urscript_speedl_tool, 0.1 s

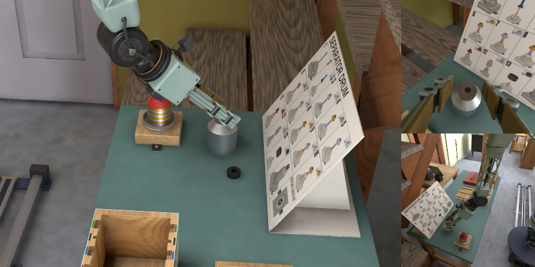R 79 862 1255, 64 70 32, 45 0 -89, 66. Camera 971, 2 60 80, 100 -3 0

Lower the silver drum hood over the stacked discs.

speedl(in_tool([0.000, 0.000, 0.000, 0.00, 0.00, 0.00]), a=5)
rq_move(218)
